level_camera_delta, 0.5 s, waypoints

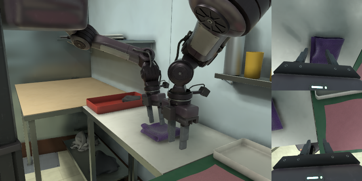R 123 295 579, -1 100 0, 48 0 -88, 42. L 91 346 867, 14 98 -13, 57 -19 -80, 61. Base. Camera 388, 0 24 97, 100 0 0

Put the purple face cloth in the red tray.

R500500500 L501524497498500498469 B500500500
